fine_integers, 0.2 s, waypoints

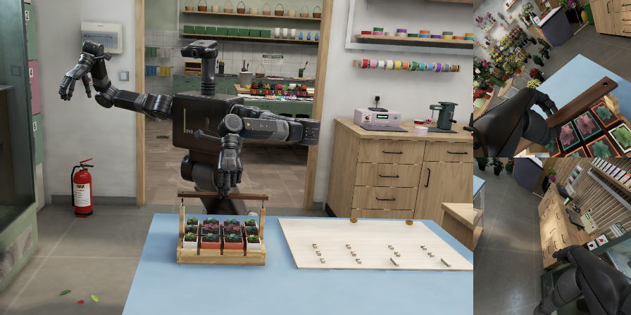R 326 -438 410, 0 0 -100, 100 0 0, 96, tips 15 -12 123, 21 106 124, 4 106 125, -13 107 122, -28 104 102. L 501 374 199, 3 1 -100, -86 -51 -3, 22, tips 15 -28 124, 24 -66 125, 6 -65 125, -10 -42 57, -22 -42 51. Base. Camera 1631 989 657, -86 -44 -26, -46 88 5
32551,-43817,40953,22228,22181,24,9600,1494,-1205,12306,2111,10566,12424,395,10633,12532,-1255,10669,12163,-2815,10436,10223,50124,37415,19909,-27070,15464,-251,2204,1504,-2840,12435,2368,-6570,12506,614,-6517,12510,-1024,-4234,5686,-2184,-4159,5113,0,0,0

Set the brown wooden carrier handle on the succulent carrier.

32521,-43797,40969,22238,22218,-6,9600,1492,-1200,12307,2113,10562,12425,393,10631,12533,-1256,10666,12164,-2816,10434,10224,50016,37304,19453,-27124,15492,20,727,1517,-3647,12242,2271,-6282,12440,653,-6192,12449,-1056,-4179,5663,-2148,-4158,5103,-8,20,0
